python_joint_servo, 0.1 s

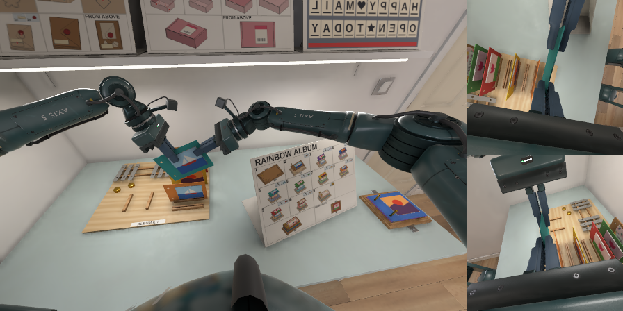R joints 93 15 -98 77 -30 45 -67, 478 136 273, -18 86 -48, 98 20 -2, 4. L joints 92 58 -83 103 -73 81 -35, 465 208 255, 5 -38 -92, -98 -18 2, 4. Torso joints 437. Base. Head 4 39. Camera 115 6 556, 78 5 -63, 7 -100 0
right.servo_j([1.626, 0.270, -1.717, 1.339, -0.523, 0.783, -1.171])
right.gripper.move(0.004)
left.servo_j([1.608, 1.016, -1.445, 1.791, -1.273, 1.407, -0.605])
left.gripper.move(0.004)
torso.move(0.437)
base.move(0.000, 0.000, 0.000)
head.move(0.068, 0.681)

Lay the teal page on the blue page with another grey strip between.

right.gripper.move(0.000)
left.servo_j([1.610, 1.015, -1.444, 1.791, -1.272, 1.410, -0.604])
left.gripper.move(0.022)
head.move(0.068, 0.678)
